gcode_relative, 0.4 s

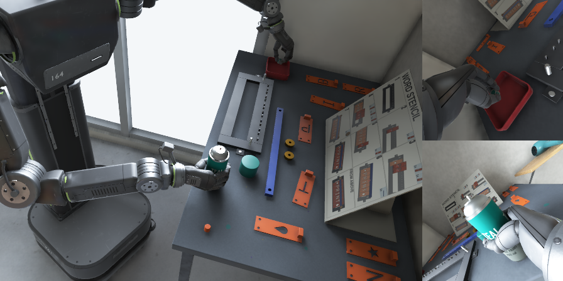R 520 131 62, 4 99 -16, 100 -4 0, 21, tips 13 22 103, 18 57 104, 4 53 104, -10 59 101, -23 69 91. L 365 710 54, 0 0 -100, -98 -18 0, 6, tips 13 -30 104, 19 -48 105, 4 -50 105, -9 -36 47, -18 -35 43. Base. Camera 797 -401 776, -36 59 -73, 77 62 12

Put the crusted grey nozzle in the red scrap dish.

T1 G91 G1 X0.0 Y0.0 Z0.0 A0.0 B0.0 C0.0 S5.3
T2 G91 G1 X1.3 Y1.2 Z-25.8 A-0.2 B0.1 C0.0 S0.0
